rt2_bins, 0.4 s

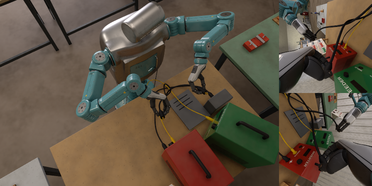R 505 -123 364, 70 -19 -68, 20 98 -6, 18, tips 15 30 124, 21 63 126, 4 62 125. L 508 125 366, 74 13 -66, -12 99 5, 17, tips 15 -29 125, 21 -62 126, 4 -62 125. Base. Camera 738 -377 1334, -36 20 -91, 52 85 -1

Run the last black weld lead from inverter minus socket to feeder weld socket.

0 128 128 128 128 128 128 247 128 128 128 128 128 128 128 128 128 128 128 128 128 128 128 248 128 128 128 128 128 128 128 128 128 122 139 141
